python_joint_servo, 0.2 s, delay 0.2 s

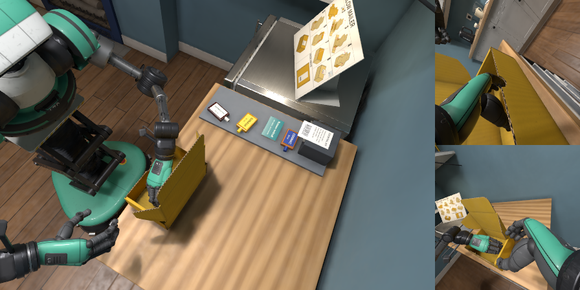R joints 51 59 -9 104 102 -72 40, 533 -219 1066, -11 81 -57, 99 12 -2, 58, tips 15 10 124, 21 83 125, 4 83 125, -13 84 121, -27 83 111. L joints 65 19 -46 90 66 -74 -49, 572 -32 865, 34 -5 -94, 5 100 -3, 92, tips 10 8 124, 18 -100 125, 4 -98 126, -13 -101 122, -28 -99 105. Torso joints 174. Base. Camera 815 -237 1724, -17 45 -87, 88 46 6
right.servo_j([0.886, 1.023, -0.161, 1.813, 1.772, -1.251, 0.694])
right.gripper.move(0.058)
right.move_thumb(0.015, 0.010, 0.124)
right.move_index(0.021, 0.083, 0.125)
right.move_middle(0.004, 0.083, 0.125)
right.move_ring(-0.013, 0.084, 0.121)
right.move_little(-0.027, 0.083, 0.111)
left.servo_j([1.133, 0.329, -0.803, 1.578, 1.145, -1.290, -0.863])
left.gripper.move(0.092)
left.move_thumb(0.010, 0.008, 0.124)
left.move_index(0.018, -0.100, 0.125)
left.move_middle(0.004, -0.098, 0.126)
left.move_ring(-0.013, -0.101, 0.122)
left.move_little(-0.028, -0.099, 0.105)
torso.move(0.174)
base.move(0.000, 0.000, 0.000)

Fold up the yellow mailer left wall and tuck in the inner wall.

right.servo_j([1.398, 0.884, -0.544, 1.701, 1.360, -1.510, 0.769])
right.gripper.move(0.046)
right.move_thumb(0.016, 0.022, 0.124)
right.move_index(0.021, 0.076, 0.125)
right.move_middle(0.004, 0.079, 0.125)
right.move_ring(-0.013, 0.079, 0.121)
right.move_little(-0.027, 0.081, 0.109)
left.servo_j([1.121, 0.324, -0.808, 1.547, 1.150, -1.278, -0.887])
left.gripper.move(0.077)
left.move_thumb(0.015, 0.003, 0.126)
left.move_index(0.021, -0.098, 0.126)
left.move_middle(0.004, -0.099, 0.126)
left.move_ring(-0.013, -0.100, 0.122)
left.move_little(-0.028, -0.100, 0.105)
torso.move(0.173)
